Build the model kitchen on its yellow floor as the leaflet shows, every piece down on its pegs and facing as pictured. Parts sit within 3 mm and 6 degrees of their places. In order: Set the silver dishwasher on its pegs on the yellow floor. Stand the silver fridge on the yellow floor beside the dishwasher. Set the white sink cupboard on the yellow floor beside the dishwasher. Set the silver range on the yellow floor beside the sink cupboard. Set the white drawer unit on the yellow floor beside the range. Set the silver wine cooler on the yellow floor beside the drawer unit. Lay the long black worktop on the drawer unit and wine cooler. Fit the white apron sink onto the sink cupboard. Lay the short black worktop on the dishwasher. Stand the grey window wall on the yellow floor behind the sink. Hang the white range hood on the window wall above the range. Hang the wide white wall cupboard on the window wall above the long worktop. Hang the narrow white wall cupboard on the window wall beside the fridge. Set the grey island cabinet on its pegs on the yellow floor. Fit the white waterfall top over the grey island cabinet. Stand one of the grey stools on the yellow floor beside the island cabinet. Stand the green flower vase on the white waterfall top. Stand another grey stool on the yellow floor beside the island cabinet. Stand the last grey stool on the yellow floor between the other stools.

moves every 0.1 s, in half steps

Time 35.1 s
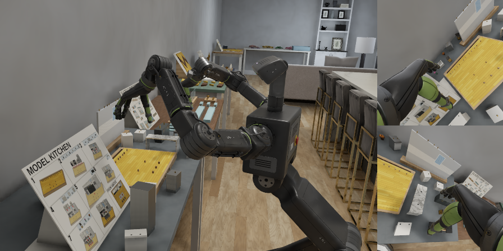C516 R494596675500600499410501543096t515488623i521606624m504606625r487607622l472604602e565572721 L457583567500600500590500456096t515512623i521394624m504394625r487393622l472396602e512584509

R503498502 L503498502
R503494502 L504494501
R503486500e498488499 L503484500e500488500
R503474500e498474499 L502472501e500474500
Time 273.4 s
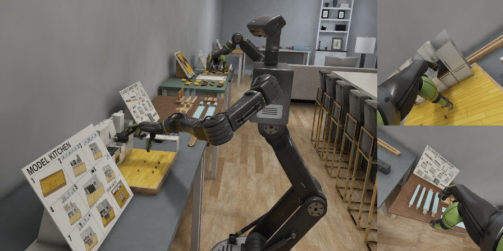C516 R546568798500600500406500533067t515505625i524588626m506588625r490540566l478539559e628568792 L450628631446584506583555491096t515512623i523396625m507394625r490460566l479461560e531589556

L536468494
L523480494
L511488498
hold
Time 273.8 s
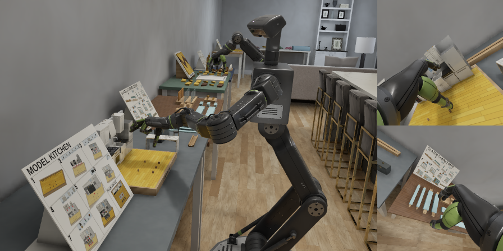C516 R546568798500600500406500533067t515505625i524588626m506588625r490540566l478539559e628568792 L456622630445584506583555490096t515512623i523396625m507394625r490460566l479461560e533587553

hold
hold
hold
hold
L502492501501500498500t500492501i500504500m500505500e493492503
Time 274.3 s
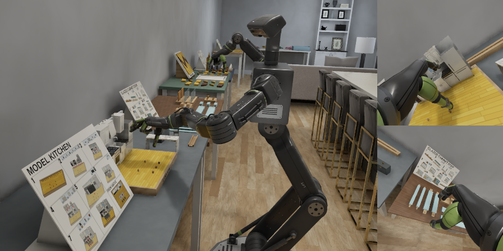C516 R546568798500600500406500533067t515505625i524588626m506588625r490540566l478539559e628568792 L456621630446584506583555491096t515512623i523396625m507394625r490460566l479461560e532587553

L502484511500500497500t500484501i500512500m500512500e487488505
L506480533499502494500t500485501m500512500
L509480560498502489500t500487500m500512500
L513486590499504484500t500494500i500509499m500512500
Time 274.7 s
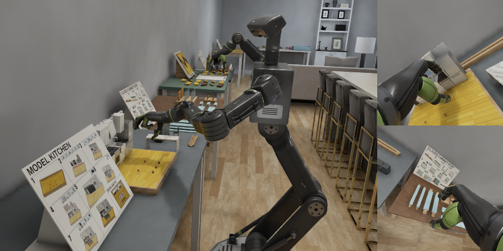C516 R546568797500600500406500533067t515505625i524588626m506588625r490540566l478539559e628568792 L458618640451587506586549489070t515494624i523408625m507409625r490460566l479461560e527586558

L516494611497504481500t500494500i500506500m500506500e433510590
L517500622496504478500t500496500i500506500m500505500e432508608
L518502627496506478500t500496500i500501500m500501500e439506619
L520504629496506478500t500490499i500504500m500505499r500499498l500500498e450502621
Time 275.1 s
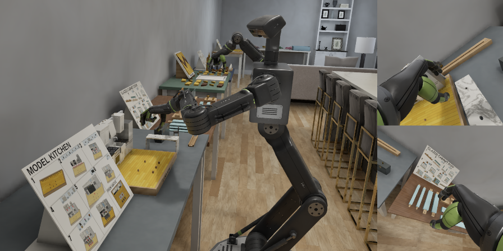C516 R546569798500600500406500533067t515505625i524588626m506588625r490540566l478539559e628568792 L462619667467594505593534484059t515489624i523415625m506415625r490460566l479461560e513588580

L521502627496506478500t500497500i500503500m500502500r499500500l500500499e461498626
L520502626498506479500t500502500i500502500r500500501e472494627
L518504625498506479500r500500501l500500501e484490628
L518504625496506478500
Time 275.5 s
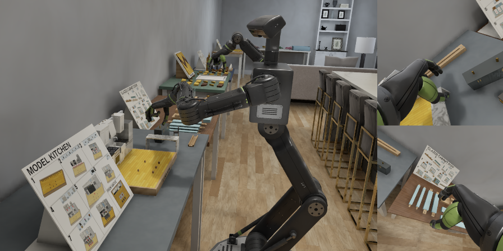C516 R546568798500600500406500533067t515505625i524588626m506588625r490540566l478539559e628568792 L466620696484599503596516479056t515488624i523418625m506417625r490460566l479461559e506587608

L520504626496506478500
L519510613497504481500e514474617
L517514595499504484500e514458600
L509518565500504490500e511460571
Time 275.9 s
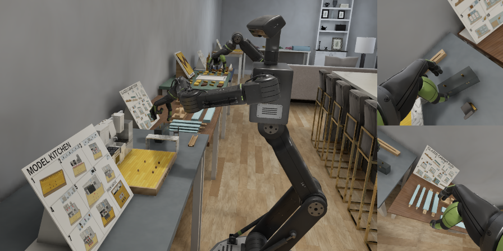C516 R546569798500600500406500533067t515505625i524588626m506588625r490540566l478539559e628568792 L470623717497600500597503476057t515489624i523418625m506417625r490460566l479461560e508581634

L505518538499502494500e511474547
L502514514e506482523
L500508503e503490507
Le502498501
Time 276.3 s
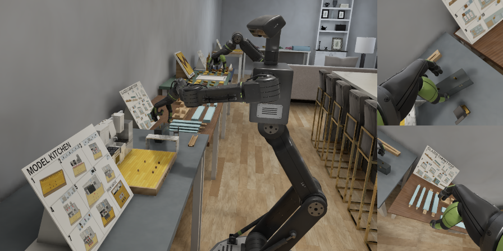C516 R546568798500600500406500533067t515505625i524588626m506588625r490540566l478539559e628568792 L471627723500600500597500475057t515489624i523418625m506417625r490460566l479461560e510577640

hold
hold
L500502497
L500510497
L498522499
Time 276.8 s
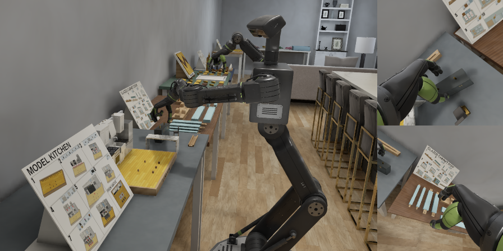C516 R546568798500600500406500533067t515505625i524588626m506588625r490540566l478539559e628568792 L471628723500600500597500475057t515489624i523418625m506417625r490460566l479461560e510578640

L498528499
L500532497
L501532498
L501524498
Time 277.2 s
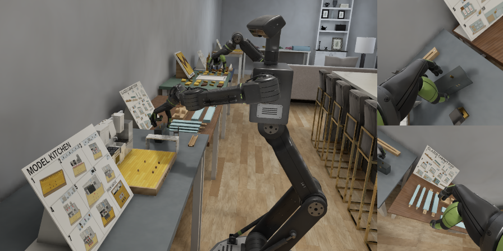C516 R546568798500600500406500533067t515505625i524588626m506588625r490540566l478539559e628568792 L470634723500600500597500475057t515489624i523418625m506417625r490460566l479461560e511581641

L501514498
L502504497
hold
hold
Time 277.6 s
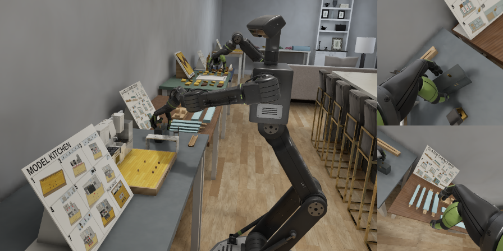C516 R546568798500600500406500533067t515505625i524588626m506588625r490540566l478539559e628568792 L470637723500600500597500475057t515489624i523418625m506417625r490460566l479461560e511583641

hold
Lt500494500i500505500m500505500
hold
Li500505500m500505500
Lt500496500i500505500m500505500
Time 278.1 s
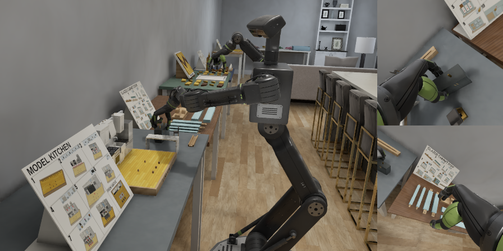C516 R546568798500600500406500533067t515505625i524588626m506588625r490540566l478539559e628568792 L470637723500600500597500475047t515484624i523422625m506421625r490460566l479461560e511583641

Lt500496500m500505500
Lt500501500i500504500m500505500
Li500504500m500505500
Li500504500m500505500
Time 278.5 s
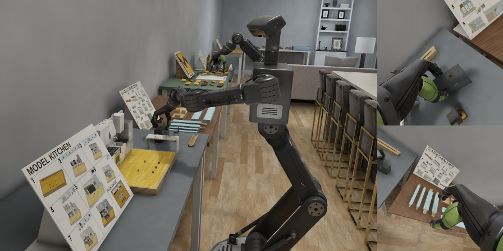C516 R546568798500600500406500533067t515505625i524588626m506588625r490540566l478539559e628568792 L470637723500600500597500475041t515484624i523427625m506427625r490460566l479461560e511583641

Li500504500m500505500
Li500504500m500499500
Lt500495500i500501500m500501500
Lt501487498i500503499m500505498r500500498l500500498
Lt501479496i499508498m499510497r500500497l501500497
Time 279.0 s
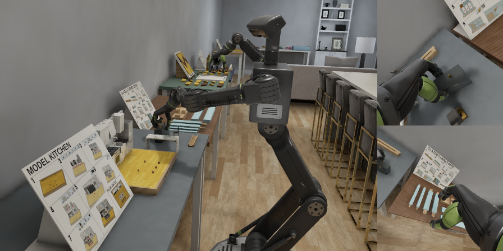C516 R546568798500600500406500533067t515505625i524588626m506588625r490540566l478539559e628568792 L470637723500600500597500475039t515484624i523430625m506429625r490460566l479461560e511583641

Lt502478495i499510497m499511496
Lt501478495i499511497m499512496r500500497l501499497
Lr500500497
Ll500500498
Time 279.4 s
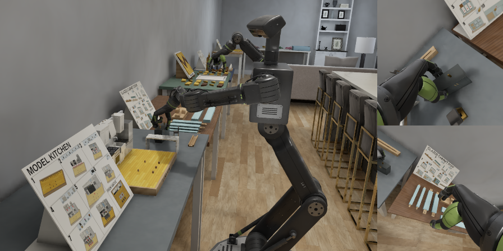C516 R546568798500600500406500533067t515505625i524588626m506588625r490540566l478539559e628568792 L470637723500600500597500475036t515482624i523430625m506431625r490460562l479460556e511583641

Lr500500497l500500498
hold
L501494498r500499497l500499498
L501488498
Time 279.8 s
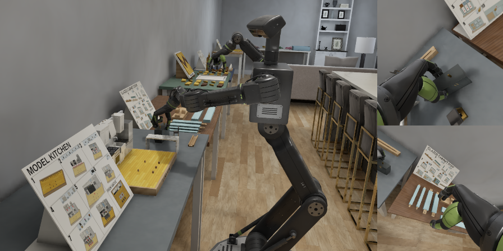C516 R546568798500600500406500533067t515505625i524588626m506588625r490540566l478539559e628568792 L470637723500600500597500475036t515482624i523431625m506431625r490459558l479460553e511583641

L501472498
L502450497r499499498l500499498e493472500
L502428497e491460496
L502412497e492458497
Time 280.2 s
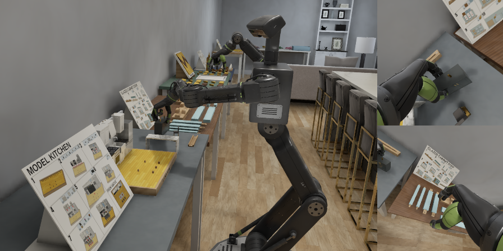C516 R546568798500600500406500533067t515505625i524588626m506588625r490540566l478539559e628568792 L470626723500600500597500475036t515482624i523431625m506431625r490458556l478459551e510577640

L501410488r500498499e489448495
L498422472e484440474
L495442448500498500500e480454452
L492464421e478480431
